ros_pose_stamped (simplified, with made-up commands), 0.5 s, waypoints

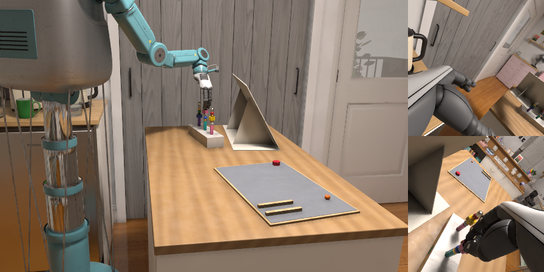R 392 -454 156, 0 1 -100, -87 -50 -1, 4, tips 18 38 124, 23 55 125, 6 60 126. L 326 252 299, -8 -92 -37, -99 4 12, 96, tips 15 12 123, 21 -106 124, 4 -106 125. Base. Camera -1132 -957 463, 91 31 -27, 32 -95 2
right_pose: {position: {x: 0.3916, y: -0.4542, z: 0.1564}, orientation: {x: -0.865, y: 0.502, z: 0.001, w: 0.004}}
right_gripper: {position: 0.0044}
right_thumb: {thumb_x: 0.0178, thumb_y: 0.0377, thumb_z: 0.1242}
right_index: {index_x: 0.0234, index_y: 0.0546, index_z: 0.1247}
right_middle: {middle_x: 0.0056, middle_y: 0.0596, middle_z: 0.1260}
left_pose: {position: {x: 0.3259, y: 0.2520, z: 0.2987}, orientation: {x: 0.597, y: -0.574, z: 0.350, w: 0.438}}
left_gripper: {position: 0.0960}
left_thumb: {thumb_x: 0.0152, thumb_y: 0.0120, thumb_z: 0.1231}
left_index: {index_x: 0.0212, index_y: -0.1056, index_z: 0.1242}
left_middle: {middle_x: 0.0041, middle_y: -0.1062, middle_z: 0.1253}
base: {forward: 0.0000, left: 0.0000, turn_left: 0.000}

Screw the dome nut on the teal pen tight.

right_pose: {position: {x: 0.3901, y: -0.4540, z: 0.1565}, orientation: {x: -0.960, y: 0.279, z: 0.002, w: 0.003}}
right_gripper: {position: 0.0182}
right_thumb: {thumb_x: 0.0162, thumb_y: 0.0308, thumb_z: 0.1243}
right_index: {index_x: 0.0236, index_y: 0.0633, index_z: 0.1256}
right_middle: {middle_x: 0.0054, middle_y: 0.0658, middle_z: 0.1258}
left_pose: {position: {x: 0.3257, y: 0.2523, z: 0.2987}, orientation: {x: 0.597, y: -0.574, z: 0.350, w: 0.438}}
left_thumb: {thumb_x: 0.0151, thumb_y: 0.0119, thumb_z: 0.1231}
